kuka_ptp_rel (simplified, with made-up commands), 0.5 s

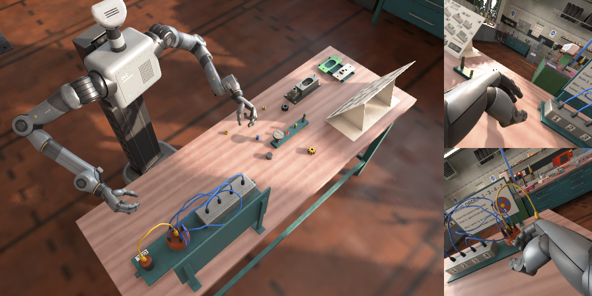R joints -49 61 9 121 7 3 120, 439 -399 1010, 55 70 -46, 79 -62 0, 27, tips 16 25 123, 25 68 124, 6 69 124, -13 40 67. L joints -4 52 -21 119 22 -25 98, 578 207 1012, 39 -79 -47, -89 -45 2, 27, tips 17 -25 124, 25 -69 125, 6 -69 124, -13 -40 66. Torso joints 735. Base. Camera 1113 -618 2282, -35 42 -83, 79 61 -3

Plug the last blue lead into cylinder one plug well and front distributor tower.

R: PTP_REL {A1 -2.76, A2 6.77, A3 0.53, A4 -4.30, A5 1.84, A6 10.64, A7 0.44}
L: PTP_REL {A1 -6.57, A2 -0.12, A3 4.52, A4 1.34, A5 -1.35, A6 1.96, A7 0.29}
